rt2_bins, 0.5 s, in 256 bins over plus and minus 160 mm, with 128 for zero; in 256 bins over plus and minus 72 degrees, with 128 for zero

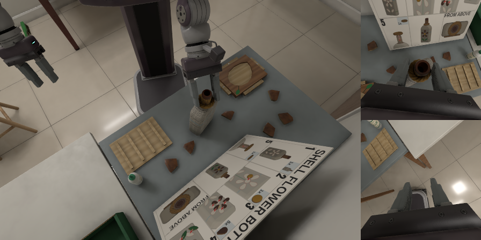R 347 -354 177, 42 15 -89, 0 -99 -16, 44. L 528 120 194, 65 6 -76, 9 -100 0, 51. Base. Camera 780 1 675, -39 6 -92, 20 98 -2

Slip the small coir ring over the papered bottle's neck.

0 128 128 128 128 128 128 136 124 128 129 128 128 128 65 128 128 128
